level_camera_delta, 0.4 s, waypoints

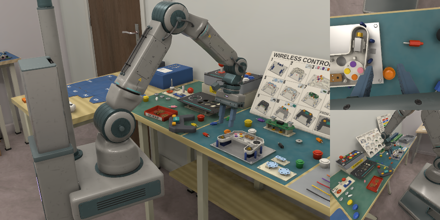R 211 580 1293, -17 97 -15, -63 1 78, 40. Base. Camera 649, -2 37 93, 100 5 0

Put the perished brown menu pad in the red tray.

R567505428502501497500 B500500500
